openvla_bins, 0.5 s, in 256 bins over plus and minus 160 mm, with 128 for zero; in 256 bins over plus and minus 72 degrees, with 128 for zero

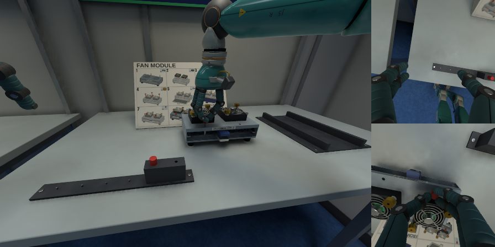R 67 -23 388, -1 86 51, -92 19 -34, 4, tips 0 -11 145, 12 9 146, -12 11 147. L -323 -30 192, -6 75 66, 97 -12 22, 98, tips 0 58 146, 12 -57 147, -12 -57 146. Base. Head 3 25. Camera 250, 0 -91 -42

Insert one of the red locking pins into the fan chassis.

129 136 132 128 128 128 0 128 128 128 128 128 128 128 128 128 128 128 128 128 128 128 200 128 128 128 128 128 128 128 128 128 128 128 128 128 128
